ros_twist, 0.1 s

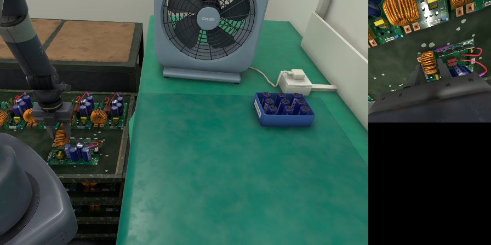R 325 352 600, -1 -1 -100, 71 -70 0, 40. Camera 79 -386 1274, 58 48 -66, 68 -73 6

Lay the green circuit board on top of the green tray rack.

twist: {linear: {x: 0.000, y: 0.000, z: 0.000}, angular: {x: 0.00, y: 0.00, z: 0.00}}
gripper: {position: 0.046}
